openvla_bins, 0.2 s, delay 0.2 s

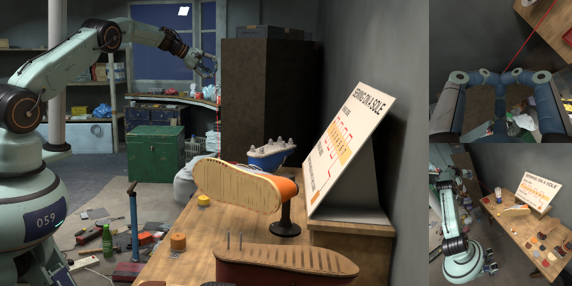R 4 -296 1617, 81 48 32, -58 69 43, 0, tips 0 -7 132, 7 4 132, -5 3 133. Base. Camera 505, 0 -97 -23

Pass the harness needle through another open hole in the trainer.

130 133 111 140 141 142 1 128 128 128 128 128 128 128 128 128 128 128 128
